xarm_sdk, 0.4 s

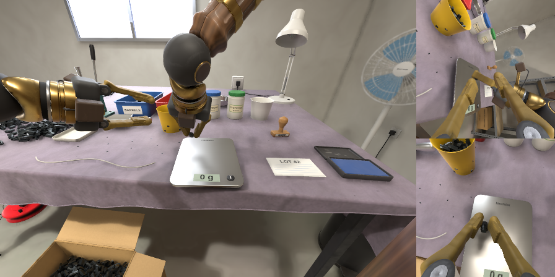R 478 -263 862, 46 -31 -83, -69 -71 -12, 11. L 505 -157 936, 4 -96 -29, -6 -29 95, 34. Camera 159 -58 1044, 68 -56 -48, -63 -77 1
right.set_servo_cartesian([477.5, -262.9, 862.4, -171.9, -32.9, -48.5])
right.set_gripper_position(95)
left.set_servo_cartesian([504.5, -157.2, 935.7, 106.8, -4.2, 1.3])
left.set_gripper_position(286)

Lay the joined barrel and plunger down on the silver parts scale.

right.set_servo_cartesian([468.0, -262.7, 858.7, -176.6, -53.3, -43.5])
right.set_gripper_position(0)
left.set_servo_cartesian([504.6, -157.1, 935.7, 106.8, -4.2, 1.3])
